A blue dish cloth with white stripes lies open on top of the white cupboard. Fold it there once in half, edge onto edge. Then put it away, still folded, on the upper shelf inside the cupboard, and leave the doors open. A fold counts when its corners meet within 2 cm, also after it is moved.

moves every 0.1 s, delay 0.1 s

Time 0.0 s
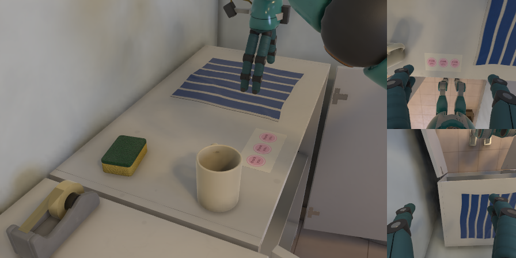C532 R599563516499600501457500410126t500425646i512574647m488574647e669523496 L531577426500600500543500590126t500575645i512426647m488426647e545532354

hold
R500503500 L500503500e497507501
R499510500e499502495 L500510500e492521501
R499519500500500499500e498506492 L499519500e489533502
R499523500e499512494 L499525500500500499500e488538502
R499527500e500515496 L500527500e489538502
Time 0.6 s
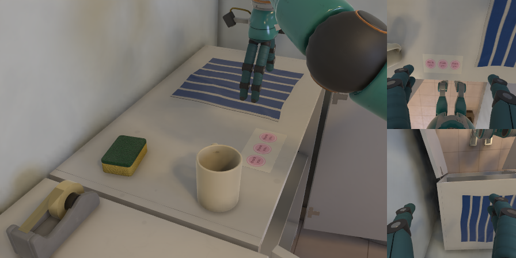C532 R598569516500600501457501410126t500425646i512574647m488574647e669525494 L531584426500600500543500590126t500575645i512426647m488426647e542540354

R500525500e500515497 L500525500e490535502
R500521500e500515497 L500520500e492530503
R500518500e500515497 L500518500e493528503
R500516499e500514496 L501516500e494528504
R501510499e500511494 L501510500500500501500e495524504
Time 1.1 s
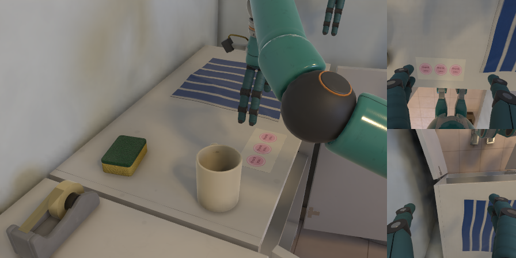C532 R598582516500600501456501410126t500425646i512574647m488574647e669534492 L531596426500600500543500590126t500575645i512426647m488426647e536559355

R501502499e500503494 L500502500e498513503
R501499500500500501500e500498496
Re500498499 L501499500
R500501500
hold
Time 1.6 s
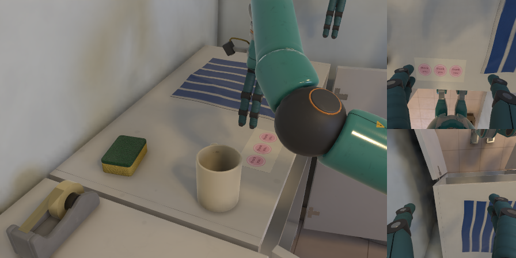C532 R599583516499600501457500410126t500425646i512574647m488574647e669536490 L531597426499600500543500590126t500575645i512426647m488426647e535565356

R499501500500499499500t500506500i500494500m500494500 L500501501500499500500t500493500i500507500m500507500
R497503500500496499500t500512500i500488500m500488500e497504505 L501502502500497500500t500488500i500512500m500512500
R495505499500493500500t500511500i500489500m500489500e497508509 L501502505500493500500t500489500i500511500m500511500e503494502
R492507499499489501500t500509499i500490499m500490499e496510511 L502503509500488500500t500491500i500511500m500511500e505489504
R489508498500485500500t500507500i500489500m500489500e493511512 L503503511500485500500t500493500i500511500m500511500e507488507
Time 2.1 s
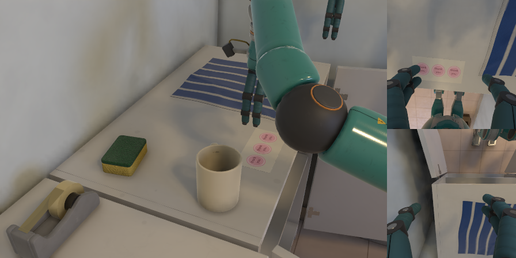C532 R597584515500600501464501407108t500437646i512562647m488562647e668537492 L532598428499600500535500594107t500563646i512438647m488438647e536564357

R488509498500484500500t500506500i500489500m500489500e491510510 L503504511500484500500t500494500i500511500m500511500e507490508
R488509498500483500500t500506500i500488500m500488500e491506506 L502504511500483500500t500494500i500511500m500511500e506495509
R488509498500483500500t500507500i500489500m500489500 L503503512500483500500t500494500i500511500m500511500
R488509498499483500500t500507500i500489500m500489500 L503503512500483500500t500493500i500511500m500511500
R488509498499483501500t500508500i500488500m500488500 L503504511500483500500t500492500i500511500m500511500
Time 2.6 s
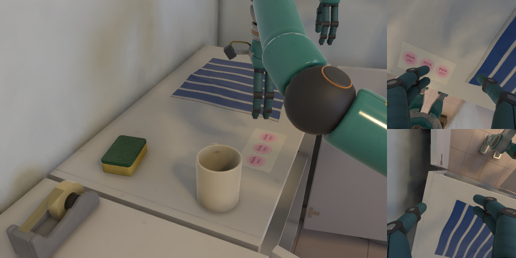C532 R590589514500600501495501400080t500447646i512545647m488545647e663541496 L533600434499600500504500600081t500553646i512455647m488455647e539560362

R488508498500482501500t500509500i500488500m500488500e491507505 L503504511500483500500t500491500i500512500m500512500
R489508498500482500500t500509500i500488500m500488500e491509506 L503503511500482500500t500491500i500512500m500512500
R489509499500483500500t500509500i500495500m500495500 L502503511500482500500t500491500i500505500m500505500
R488509499500483500500t500510500i500495500m500495500 L502503511500483500500t500490500i500506500m500506500
R489508498500483500500t500512500 L503504511500483500500t500489500
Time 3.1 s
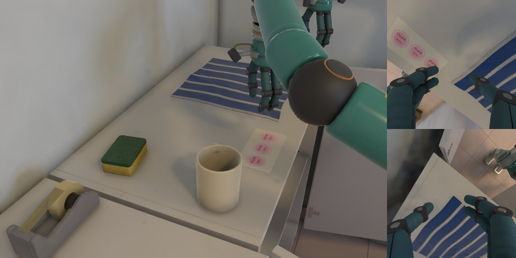C532 R584594513500600500529500404053t500460646i512530647m488530647e657544498 L535602440500600499471500596053t500540646i512469647m488469647e542560368

R489508498500483501500t500502499i500497499m500497499 L503504511500483500500t500498499i500503499m500503499
R488508498500483501500t500511497i500490497m500490497 L503503511500483500500t500489497i500510497m500510497
R488508498500483500500t500502500i500499500m500499500e489507503 L503503511500483500500t500497500i500501500m500501500
R488509498500483500500t500510498i500495499m500495499e489509505 L503503511500483500500t500490498i500506499m500506499
R489510499499483500500t500500501i500504501m500504501e490506502 L503504512500483500500t500500501i500496501m500496501
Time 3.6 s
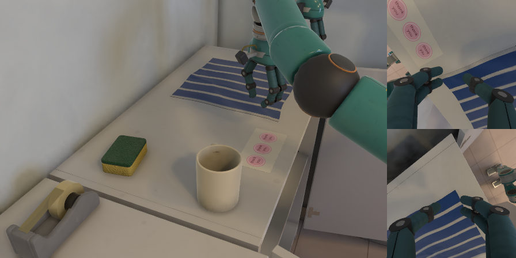C532 R577599512500600500559500419035t500471645i512524646m488524646e651545498 L537603446500600499441501581035t500529645i512476646m488476646e545561374

R488509498500483500500e489503499 L503504512500483500500
R488509497500483500500 L503504511500483500500t500502501
R488509498500483500500 L503503511500483500500
R488508498500484500500e489508501 L503503511500484500500
R489507498500486501500e491509503 L502503510500486500500
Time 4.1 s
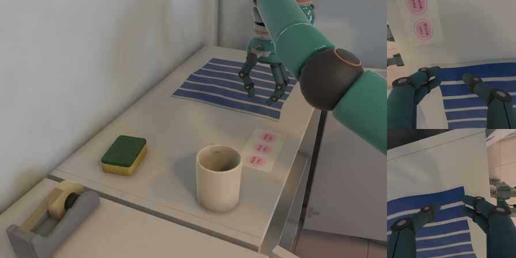C532 R570604511501600500582499443037t500472645i512527646m488527646e645548498 L538605453501600499418501557037t500528645i512474646m488474646e549562380

R493506500500490500500 L501503508500490500500
R496503500500494500500 L501502505501494501500
R498501499
L500500500500499500500
R500501500500500500500
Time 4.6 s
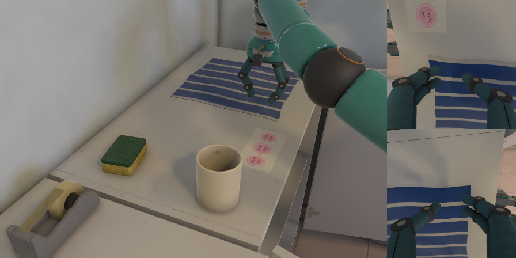C532 R567606510501600500589499454038t500472645i512527646m488527646e641550498 L539606455500600500411500546037t500528645i512473646m488473646e552562383

hold
R500501500 L501501500
R499505499 L502505500
R499510498 L502510499
R499515498 L502515499
R500516498 L502516499
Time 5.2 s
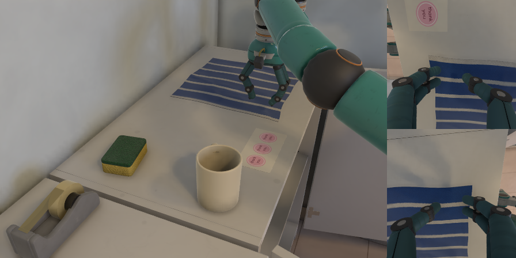C532 R567609510501600500589499454038t500472645i512527646m488527646e641551498 L540609455500600500411500545037t500528645i512473646m488473646e551563383

R500514498 L502514499
R500512499 L501512499
R500511500 L501511500
R500508500 L500508500
hold
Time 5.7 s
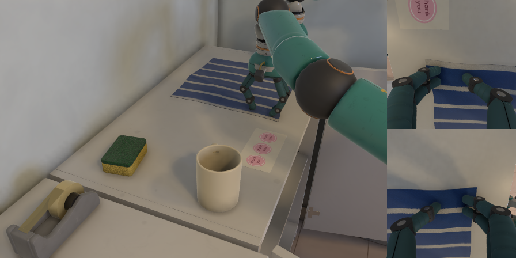C532 R567616509500600500589500454037t500473645i512527646m488527646e641552499 L540615455500600500411500545037t500528645i512473646m488473646e548566381

L500506501
Li500499501m500499501
Rt500499501i500501501m500501501
R501505500 L501506500
R504505498 L504506498i500498501
R509506496 L508506496m500498501
R514506493 L513506493t500500501m500497501
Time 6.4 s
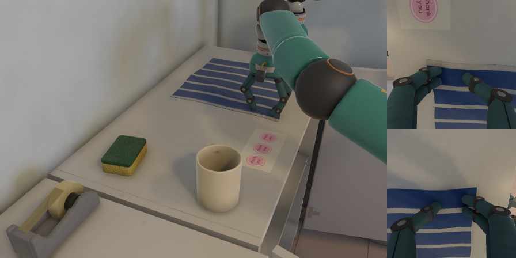C532 R567616509500600500589500454038t500472646i512526646m488526646e642552500 L541616455500600500411500545036t500528645i512475646m488475646e548566381

R518505491 L517505491i500496501m500496501
R520505490i500503501m500502501 L519505490
R520505490 L519505489m500496501
R519505490t500501500m500503501 L519505489t500499500i500496501m500496501e496495491
R517505491 L517505491
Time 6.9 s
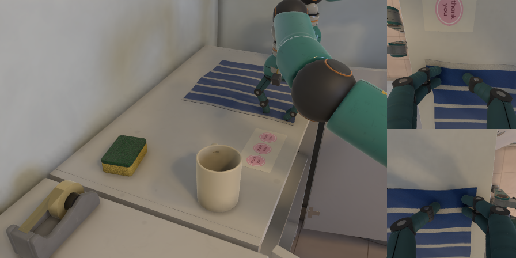C532 R576616504500600500589501454038t500471646i512526646m488526647e651552503 L550615450499600501411499545037t500529646i512474646m488474646e545564375

R514505494i500504501 L513504493m500496501
R509505496m500504501 L508504495
Rt500502500
hold
Ri500504501
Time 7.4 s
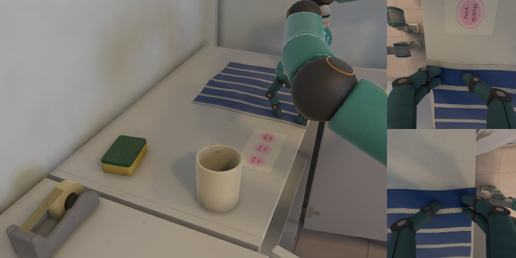C532 R581616501500600500589500454038t500472646i512527647m488527647e657553504 L555615446500600501411500545038t500528646i512473647m488473647e544562373

Li500497501
R502502501 L501502500
R502496501 L501496500
R498488502500499500500 L497488502
R490479505t500499500i500499500m500500499 L489479505i500501500m500501500
R481478511500500500500i500498499m500498499e481493492 L479478509
R471485517i500497499 L467486515i500502499m500502499
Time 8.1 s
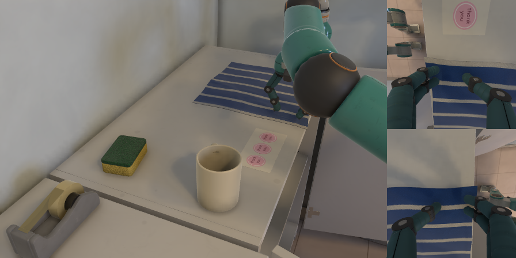C532 R580610502500600500589500455039t500473646i512530647m488529647e655552503 L553610447500600500411500545040t500528646i512471647m488470647e545560374

R465493521 L460493518
R465495521i500499500e461503487 L461496517
R471495517e467513494 L467496514
R480497512e476520501 L477497511
R488499509e486520505 L486499507
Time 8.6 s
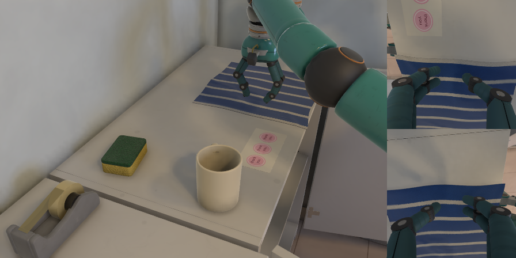C532 R563605511501600499589499455038t500472646i512527647m488528647e636553497 L534605456501600500411501545038t500528646i512473646m488473646e554563386

R495499505501501500500e494513504
Re500503501
L499500500
L499499500
hold
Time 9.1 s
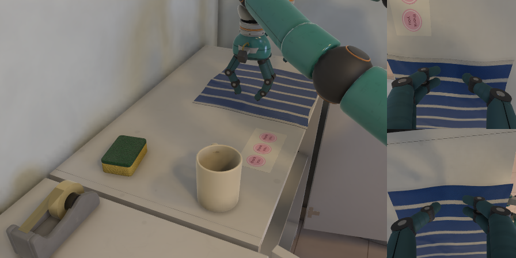C532 R560605514501600500589499454038t500472646i512527647m488528647e632558498 L531605457500600500411500545038t500528646i512473646m488473646e558564390

R500502500 L500502500
R500506500 L501506500
R501512500500499500500 L503511500
R501517500 L504516501500499500500
R501518501500499500500 L503518501
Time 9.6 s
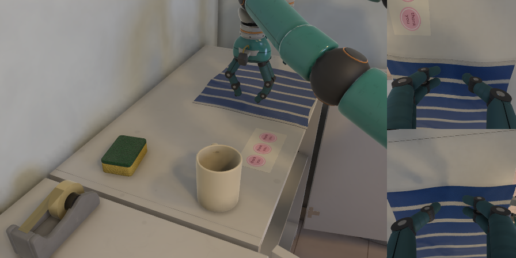C532 R560608514501600500589499455038t500472646i512527647m488528647e633559499 L531607457500600500411500545038t500528646i512473646m488473646e556565389

R500515501 L502515500500499500500
R500512500 L501512500
R500511500 L500511500
R500509500 L500509500
R500504500
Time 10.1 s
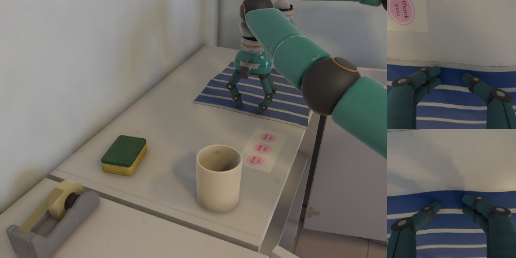C532 R560616514501600500590499456038t500472646i512527647m488528647e634561501 L532615458500600500410500544038t500528646i512473646m488473646e553568387

hold
hold
Rt500505500i500495500m500495500 L500504500t500495500i500504501m500504501
Li500504500m500504500
Rt500505500i500495500m500495500 Lt500495500i500505500m500505500
Rt500505500i500495500m500495500 Lt500495500i500505500m500505500
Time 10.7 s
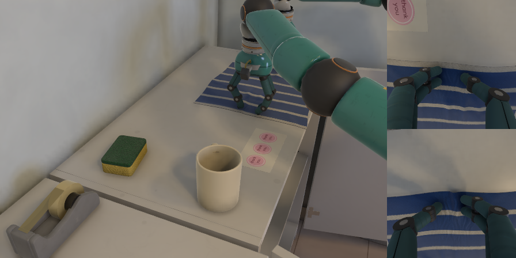C532 R560616514500600500590500456030t500476645i512523646m488524646e634561501 L532615458500600500410500544031t500524646i512476646m488476647e552568387

Ri500496500m500495500 Lt500495500m500505500
Rt500504500i500496500m500495500 Lt500495500i500504500m500505500
Rt500504500i500496500m500495500 Lt500495500i500504500m500505500
Rt500504500i500496500m500495500 Lt500495500i500504500m500505500
R500503501t500504500i500496500m500495500 Lt500496500i500504500m500505500
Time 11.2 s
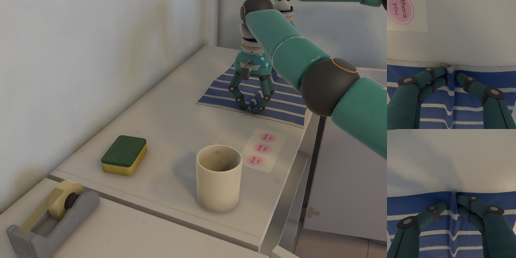C532 R560616514501600500590500456018t500482645i512517646m488517646e634561501 L532615458500600500410500544017t500517645i512482646m488483646e552568387

Rt500504500i500496500m500495500 Lt500496500i500504500m500504500
Rt500504500i500496500m500496500 Lt500496500i500504500m500504500
Rt500503501i500496501m500496501 Lt500496500m500504500
Rt500503501i500497501m500496501 Lt500496501i500503501m500504501
Rt500504500i500496500m500495500 Lt500497501i500503501m500504501
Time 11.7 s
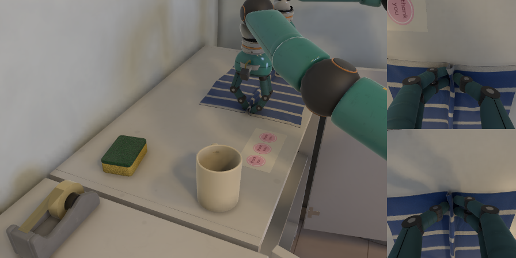C532 R560616514501600500590499456006t500488645i512511646m488510647e634561501 L532616458500600500410500544005t500510645i512487646m488489646e552568387

Rt500505500i500495500m500494500 Lt500496500i500504500m500504500
Rt500505500i500495500m500495500 Lt500495500i500505500m500505500
Rt500504500i500496500m500495500 Li500505500m500505500
Rt500500499i500495500m500494500 Lt500501500m500505500
Rt500500499i500494499m500498499 Li500506500m500502500
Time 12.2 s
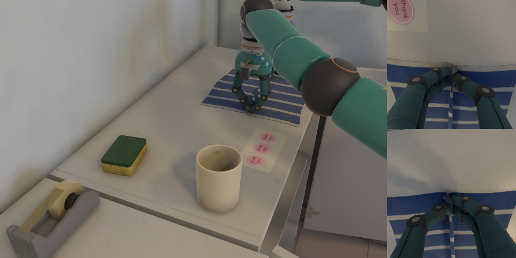C532 R560616514501600500590500456000t500491646i512506647m488506648e634561501 L532615458500600500410500544000t500507646i512492647m488493647e552568387

Rt500503499i500498499m500497499 Li500506499m500501499
R499504501500500500500t500509497i500496498m500495497 Li500506499
Rt500513495i500493496m500491496 Lt500496498i500503498m500504498
Rt500514494i500491496m500489495 L499504501t500491496i500506497m500508497
Lt500487495i500509496m500511496
Ri500491496 Lt500487495
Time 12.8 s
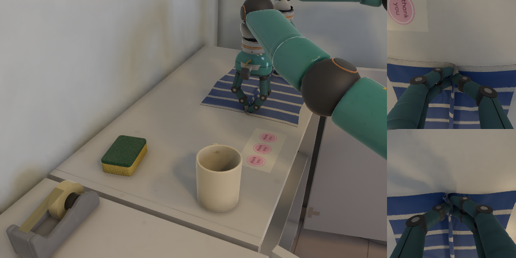C532 R560616514500600500590500456000t500492646i512505647m488504647e634561501 L532615458500600500410500544000t500509645i512495647m488495647e552568387

hold
Lt500488494
hold
hold
hold
Lm500510495
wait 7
R500502501 L499502500
R500498501 L499498500
R500493500 L500492501
R500486500 L500485501i500509496
R500482500 L501483500
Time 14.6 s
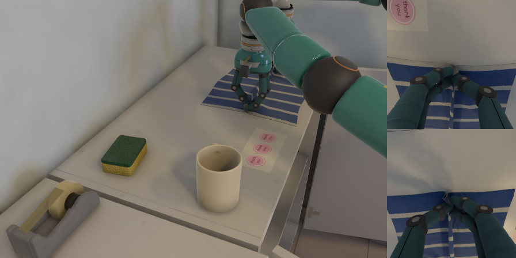C532 R560614514501600500590499456000t500492645i512505647m488504647e634560501 L532613458500600500410500544000t500508645i512495647m488495647e553568387

R500485499 L500486500
R500491499 L499490500
R500496500
hold
hold
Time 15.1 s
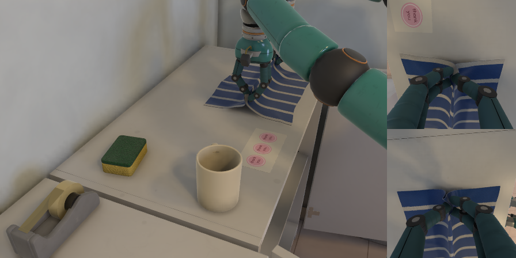C532 R560608513501600500590499456000t500492645i512505647m488504647e633558499 L532607458500600500410500544000t500508645i512495647m488495647e556565389

hold
R503497499 L504497499
R507494497500500501500 L508494497
R512489494e516499507 L512489494
R517486491499500502500 L517485492500500499500
R521482490499499502500 L522481490
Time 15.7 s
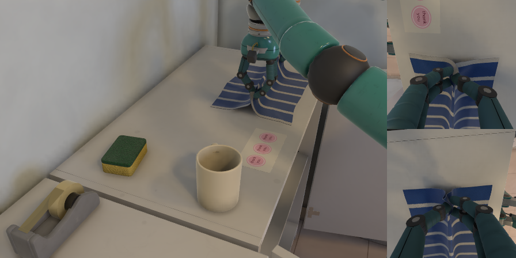C532 R564604511499600500590501456000t500492645i512505647m488504647e637557501 L536604456500600500410500544000t500508645i512495647m488495647e555563386

R524478488499499502500 L525478489500500499500
R526477487499500503500 L526477488
R526478487499500503500 L526477488500500498500
R527478488499500502500 L526477488
R526477487498500502500 L527477488499500499500
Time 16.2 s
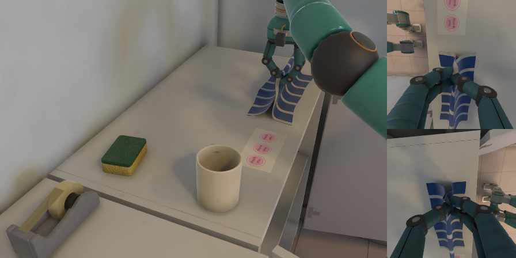C532 R577592505494600499590505457000t500492645i512505647m488504647e652556505 L550592450502600500410502544000t500508645i512495647m488495647e552554379

R526477487498500502500 L527477488
R526478488499500502500 L526478488
R523481489499500503500 L523481489500500499500
R516488491500500503500 L516488493
R498505500 L499504502500500500500
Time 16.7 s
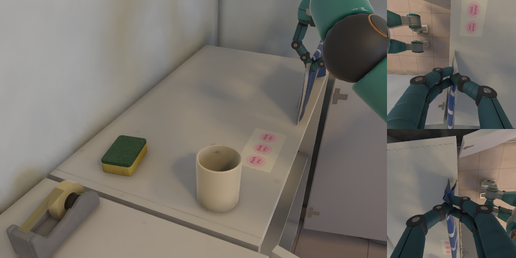C532 R591581498488599497589510456000t500492645i512505647m488504647e664557507 L564580443503600500410502544000t500508645i512495647m488495647e554547374

R480520509 L481520509500500501500
R471528513501500500500 L472529513500500502500
R471528514e483503500 L471529514501500503500
R473527513501500500500 L472527513501500503500
R473527513501500500500 L472527513501500502500
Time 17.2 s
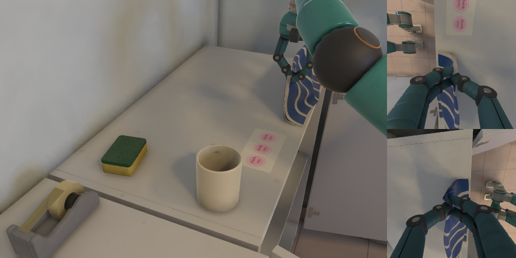C532 R580592503488599498589510456000t500492645i512505647m488504647e660558507 L553592449499600501410499544000t500508645i512495647m488495647e552552376

R473525513502500501500 L473526513501500503500
R474523513 L474523513502500504500
R475520512502500501500 L476521512502500504500
R475519511502500502500 L476519511502500503500
R475518511 L475518512503500504500
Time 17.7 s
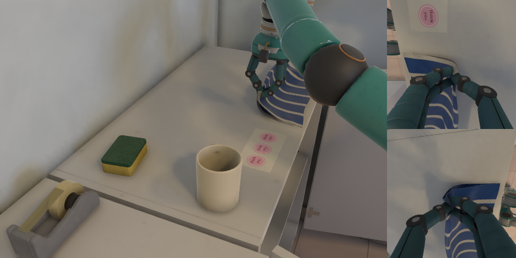C532 R565605510487599501589512457000t500492645i512505647m488504647e649558505 L538605456494600503410493544000t500508645i512495647m488495647e551560381

R476516512502500502500 L475516512503500505500
R478514511502500503500 L477514511503500505500
R480512510502500503500 L481512510503500504500
R485509507 L485509507502500503500
R490506504e492506498 L490506504501500502500
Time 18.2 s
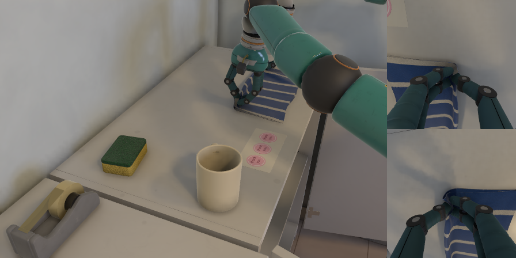C532 R553613516483598504589517457000t500492645i512505647m488504647e638560502 L526613462487599508411485543000t500508645i512495647m488495647e552566386

R495503502 L495503502
R499500501500500501500
hold
hold
Rm500491496 Lm500510496
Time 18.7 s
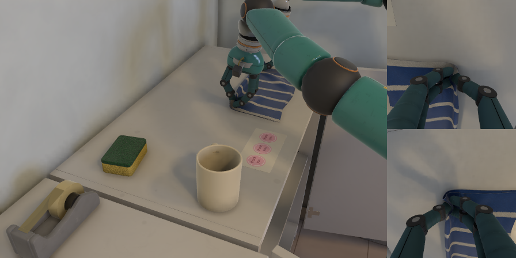C532 R551615517482598504589518457000t500492645i512505647m488504647e636561502 L524614463485599508411483543000t500508645i512495647m488495647e553568387

Rt500506496i500497497m500496497 Lt500494496i500504497m500504497
Rt500496499i500506499m500507499 Lt500504499i500494499m500494499
Rt500489500i500513500m500514500 Lt500511500i500487500m500488500
Rt500488501i500514501m500515501 Lt500512501i500486501m500486501
Ri500509501m500510501 Lm500491501
Rm500504500 Li500496500
Rt500499500 Lt500501500i500499500
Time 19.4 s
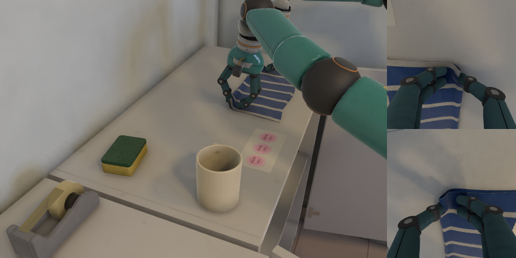C532 R551614517482598504589518457019t500481645i512518647m488518647e636561502 L524614463485599508411483543019t500519645i512482647m488482647e553568387

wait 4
L500499500
R500495500 L500494500
R501488499500500499500 L501488500
R505481497500500496500 L506481498499500498500
R509478495500501493500 L510479496497500495500
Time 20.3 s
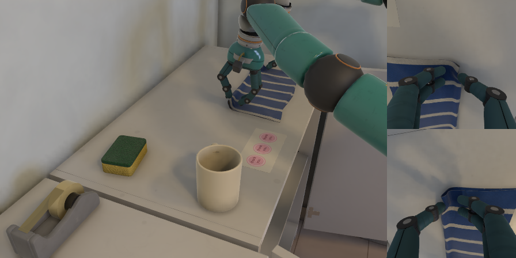C532 R551611517483599504589517457021t500480645i512518647m488519647e635560501 L525610463486599508411484543021t500520645i512481646m488481647e554567387

R509482495500501493500 L510482496497500495500
R507489497500500494500 L508489496497500496500
R504495498 L504495498
L501498499
hold
